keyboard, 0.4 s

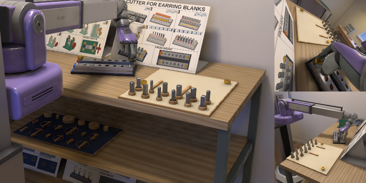R -18 572 1845, 2 100 -3, 38 -3 -92, 18, tips 15 31 121, 24 63 123, 7 63 122, -8 28 65, -16 31 57. Base. Camera 626, 0 37 93, 100 -1 0

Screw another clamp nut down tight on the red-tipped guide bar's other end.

> e3 x15 thumb 0 -2 2 index 0 1 1
